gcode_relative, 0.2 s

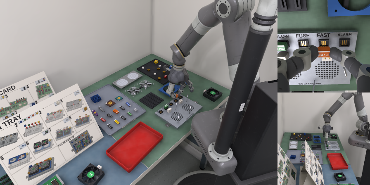R 421 122 67, -2 0 -100, 40 -92 0, 15, tips 0 -20 175, 30 99 175, 0 18 177, -30 99 175. Base. Camera -482 576 885, 75 -19 -63, -27 -96 -3

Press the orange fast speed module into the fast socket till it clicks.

G91 G1 X0.2 Y-0.9 Z-12.6 A0.0 B0.0 C0.6 S0.6
